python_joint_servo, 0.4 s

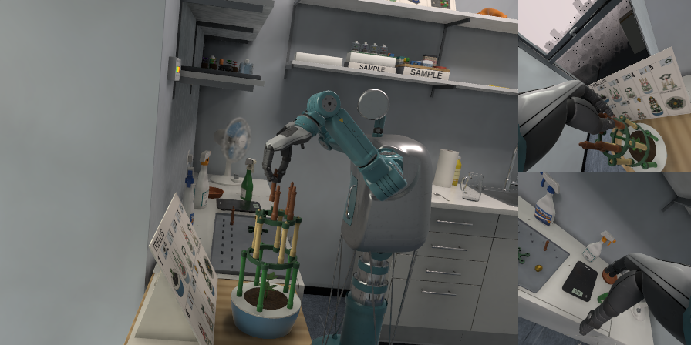R joints 86 66 -36 132 81 -107 55, 410 -290 347, 0 0 -100, 100 0 0, 96, tips 15 -12 123, 21 106 124, 4 106 125. L joints 89 80 -36 76 60 -97 21, 442 648 381, 2 -2 -100, -80 -60 -1, 3, tips 15 -37 125, 21 -56 125, 4 -54 124. Torso joints 282. Base. Camera 420 1710 607, 6 -98 -20, -99 -8 12
right.servo_j([1.504, 1.151, -0.630, 2.296, 1.412, -1.869, 0.964])
right.gripper.move(0.096)
right.move_thumb(0.015, -0.012, 0.123)
right.move_index(0.021, 0.106, 0.124)
right.move_middle(0.004, 0.106, 0.125)
left.servo_j([1.551, 1.399, -0.627, 1.331, 1.050, -1.699, 0.360])
left.gripper.move(0.003)
left.move_thumb(0.015, -0.037, 0.125)
left.move_index(0.021, -0.056, 0.125)
left.move_middle(0.004, -0.054, 0.124)
torso.move(0.282)
base.move(0.000, 0.000, 0.000)

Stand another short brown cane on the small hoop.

right.servo_j([1.505, 1.151, -0.630, 2.295, 1.412, -1.870, 0.964])
left.servo_j([1.547, 1.411, -0.638, 1.319, 1.048, -1.676, 0.352])
left.gripper.move(0.000)
left.move_thumb(0.014, -0.047, 0.122)
left.move_index(0.021, -0.051, 0.123)
left.move_middle(0.004, -0.049, 0.121)
